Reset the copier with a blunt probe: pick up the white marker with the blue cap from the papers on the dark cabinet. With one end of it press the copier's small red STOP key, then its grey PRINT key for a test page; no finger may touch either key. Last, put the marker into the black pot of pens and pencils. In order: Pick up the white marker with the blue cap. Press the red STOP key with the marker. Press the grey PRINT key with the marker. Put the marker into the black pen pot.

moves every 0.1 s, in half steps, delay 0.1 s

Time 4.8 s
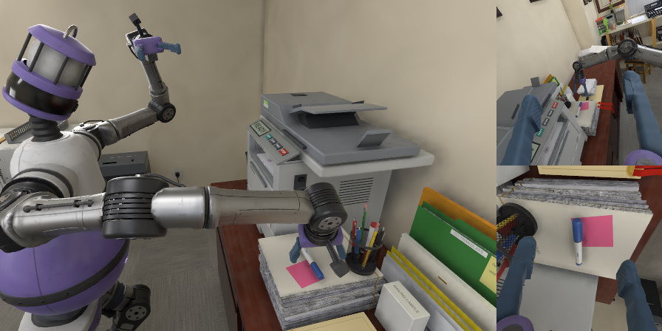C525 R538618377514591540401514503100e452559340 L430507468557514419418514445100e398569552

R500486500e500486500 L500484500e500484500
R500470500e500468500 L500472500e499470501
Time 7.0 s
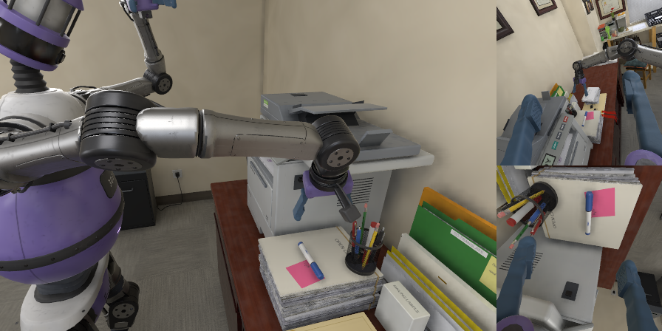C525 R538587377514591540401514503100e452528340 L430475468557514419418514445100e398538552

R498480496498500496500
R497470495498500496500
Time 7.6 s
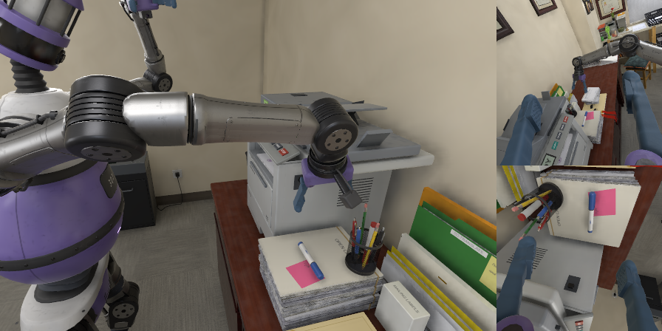C525 R537579376517591538402518503100e449522338 L430475468557514419418514445100e398538552

R485436484495502490500e471452485
R483432480497502489500e464448481
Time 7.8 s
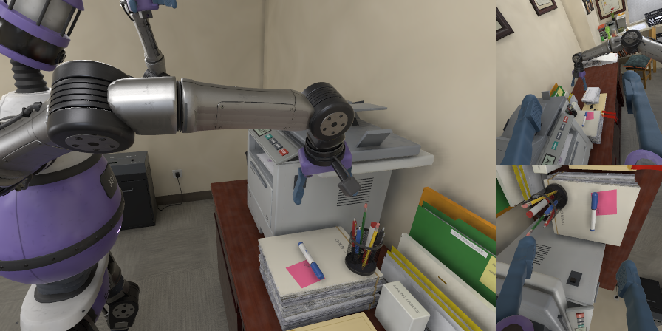C525 R536571374521591537402522503100e446518336 L430475468557514419418514445100e398538552

R479428479497502489500
R473426476497502489500
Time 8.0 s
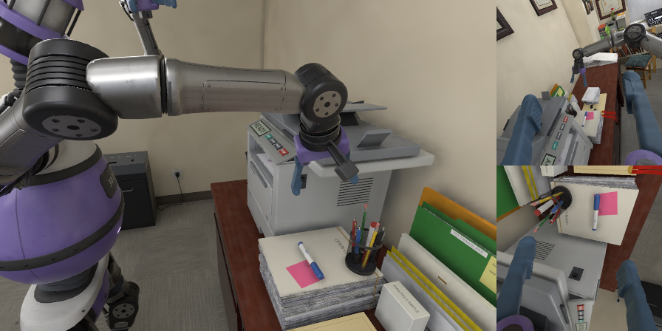C525 R534564372526590535404526504100e442512333 L430475468557514419418514445100e398538552

R467426474498504487500
R463426472498504487500e440452471
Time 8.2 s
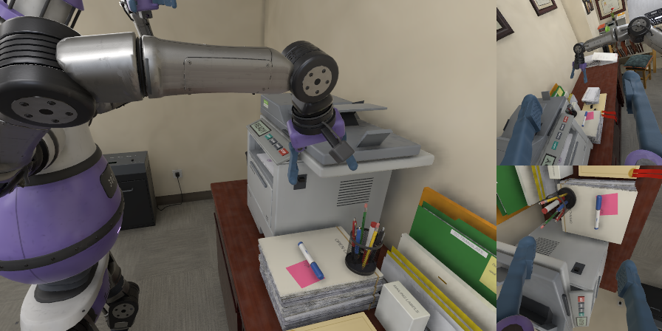C525 R531556369530589534405531504100e437507330 L430475468557514419418514445100e398538552

R459428471498504487500e436454472
R454430470498504487500e433460467
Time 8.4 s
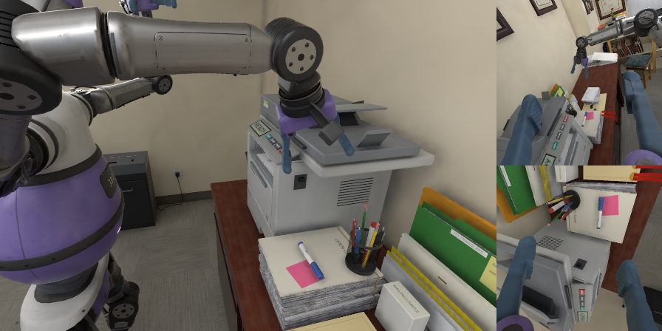C525 R527548366536588533407536506100e431502327 L430475468557514419418514445100e398538552

R447434469499506489500e429468463
R443440471501506487500e424472465
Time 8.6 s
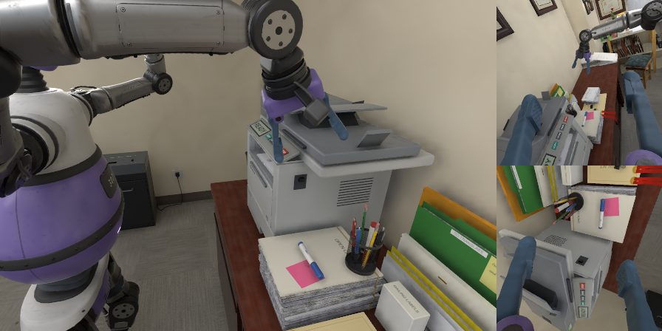C525 R522540363541586531409541507100e423497323 L430475468557514419418514445100e398538552

R439446472501504487500e423480463
R436450475504502487500e421486462
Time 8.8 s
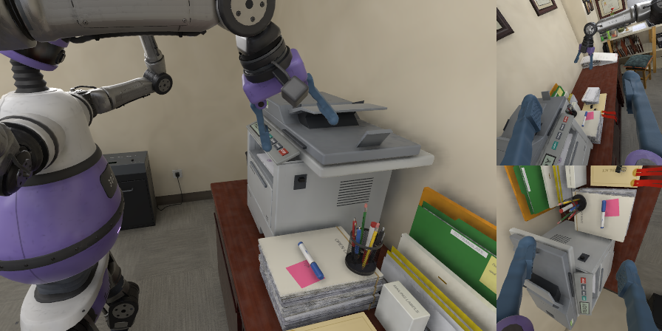C525 R516533359546583530411545509100e415494319 L430475468557514419418514445100e398538552

R436458478505502488500
R434466481505502488500
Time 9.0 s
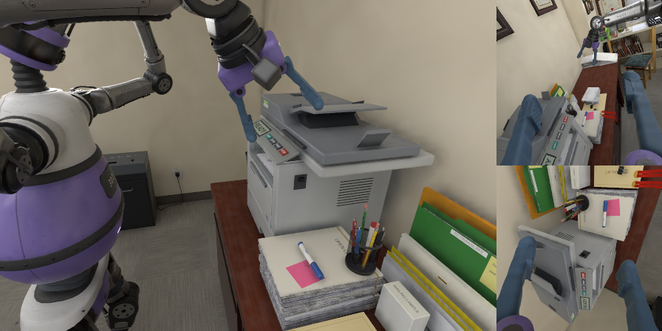C525 R509527357551580531414550511100e405492314 L430475468557514419418514445100e398538552

R434472484505502488500
R434476490507502490500
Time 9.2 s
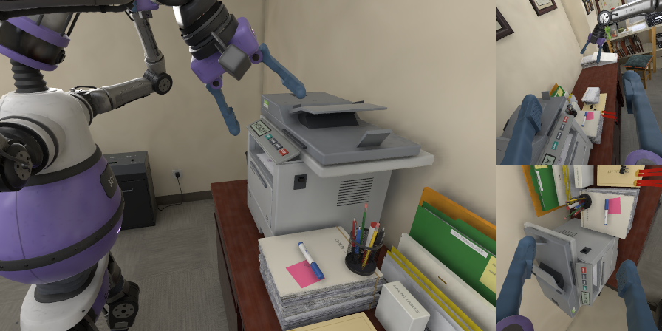C525 R502523354555577532417554513100e397493309 L430475468557514419418514445100e398538552

R435482495507500490500
R436488499507498490500e435522471
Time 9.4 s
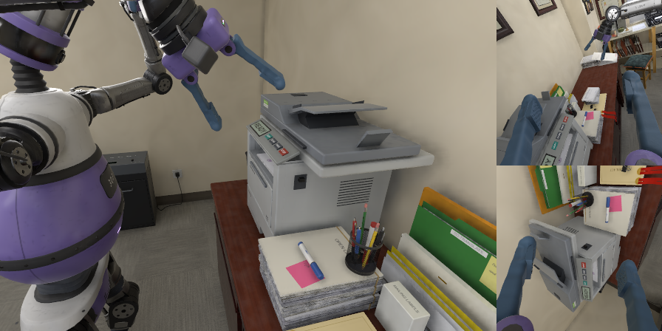C525 R494521353559573534420558515100e389495305 L430475468557514419418514445100e398538552

R439492505508496491500
R441496509508496491500
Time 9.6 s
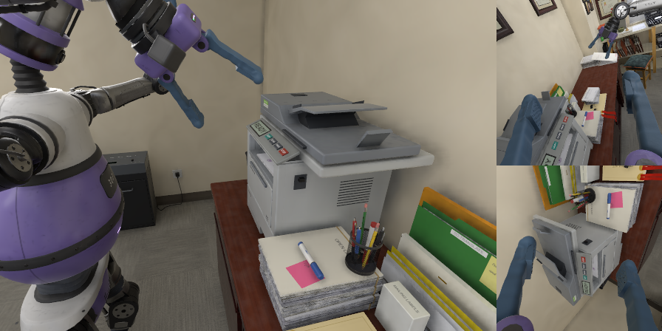C525 R487519353562570536422561516100e381497302 L430475468557514419418514445100e398538552

R444500512508496491500
R447502514508494491500
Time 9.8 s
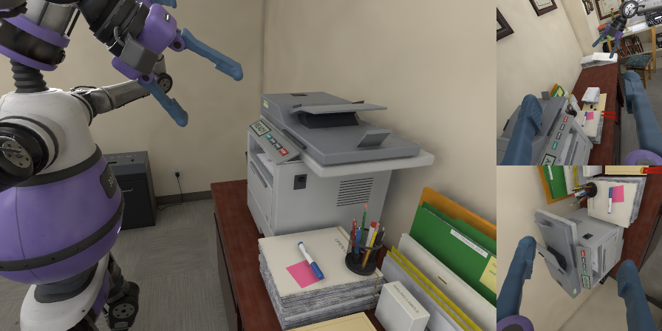C525 R480519354564566539424563517100e375501299 L430475468557514419418514445100e398538552

R450504517505494491500e465538476
R454504518505494491500
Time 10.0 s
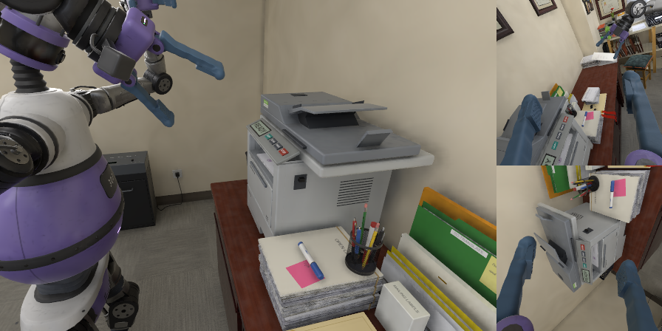C525 R474519356566562542427566518100e369505296 L430475468557514419418514445100e398538552

R459506519507494493500
R461506519505494494500e479534484
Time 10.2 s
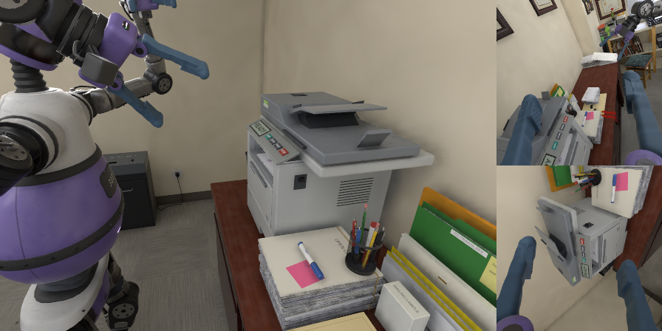C525 R469519358567559545429568517100e366509294 L430475468557514419418514445100e398538552

R464506519505494494500e484534485
R470506519504494496500e487530488
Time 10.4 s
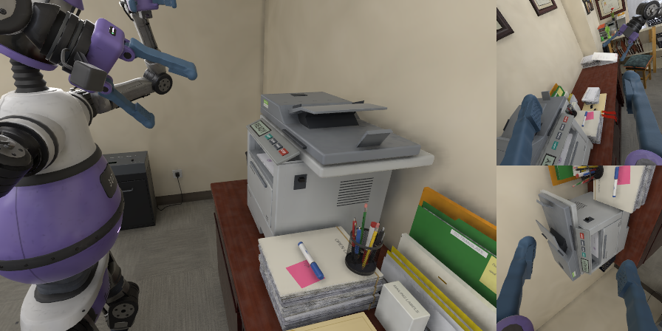C525 R465520360568556548430570518100e363513292 L430475468557514419418514445100e398538552

R474506517501494496500e490524491
R480506514501494496500e491520492
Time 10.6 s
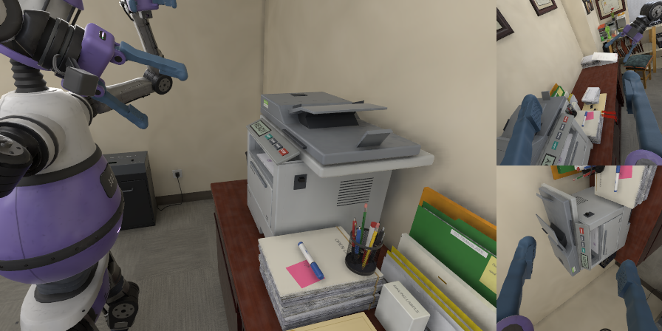C525 R462521361568554550431571517100e361516291 L430475468557514419418514445100e398538552

R482504511503496497500e493518493
R488502508501498499500
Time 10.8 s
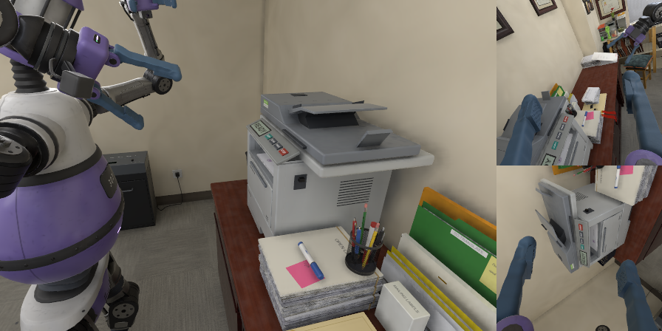C525 R459521363568552551432572516100e360518290 L430475468557514419418514445100e398538552

R493500505501498499500
hold
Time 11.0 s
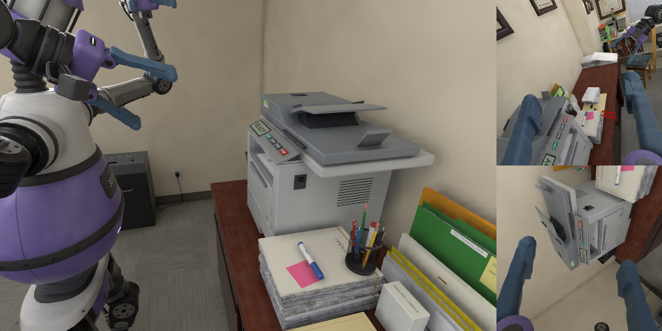C525 R457522364568551553433572516100e360520290 L430475468557514419418514445100e398538552

hold
hold
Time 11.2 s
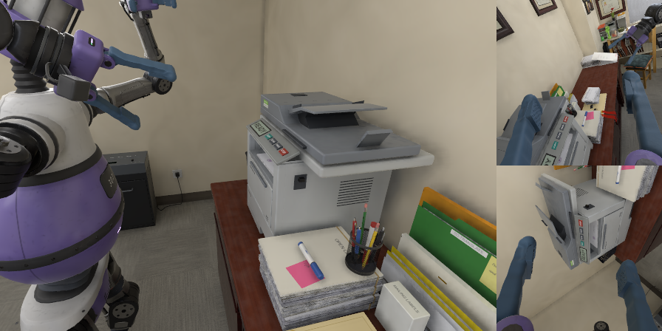C525 R457522365568551553433573516100e359520289 L430475468557514419418514445100e398538552

Re511510494
Re526528483
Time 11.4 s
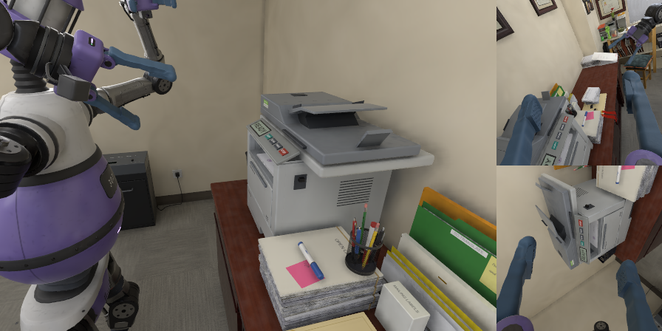C525 R457522364568551553433573516100e359520289 L430475468557514419418514445100e398538552

R500502500e537538480
R500502500e541540481
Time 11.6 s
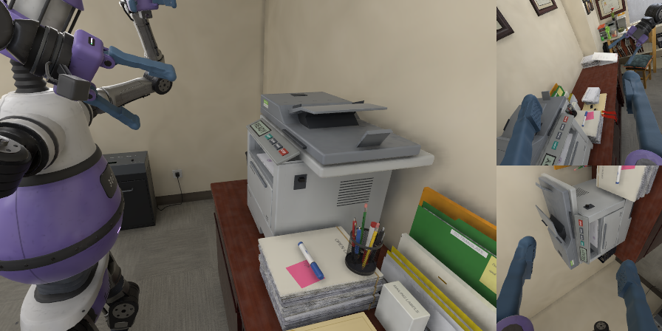C525 R457521365568551553433573516100e362523288 L430475468557514419418514445100e398538552

R501504501500500500465e542538484
R509520502e525526490
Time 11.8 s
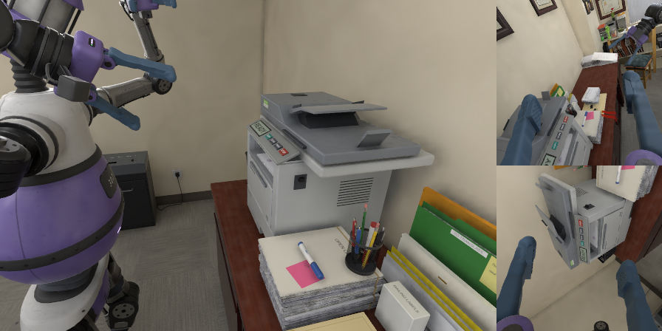C525 R457522364568550554433573516100e367528285 L430475468557514419418514445100e398538552

R519544503e508514497
R536568505499500501500e511504499
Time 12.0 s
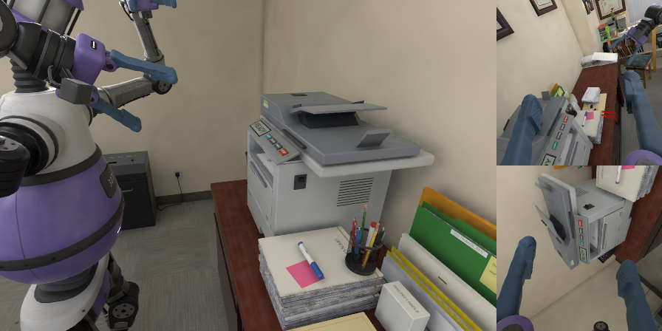C525 R458524365568550554433573516099e370531284 L430475468557514419418514445100e398538552

R554586508499500504500e528500498
R571594510499500507500e555502498
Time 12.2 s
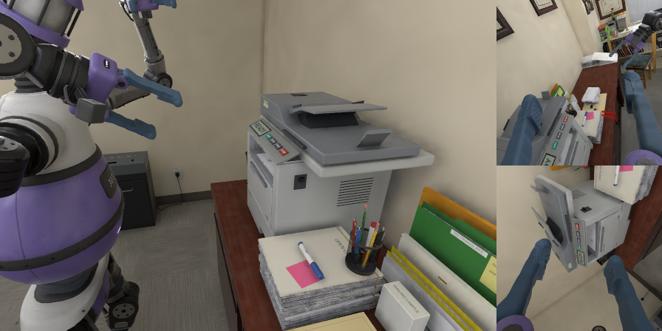C525 R461531365567551554433572516065e371532284 L430475468557514419418514445100e398538552

R583592510496500510500e585522495
R592586508495500512500e616566496
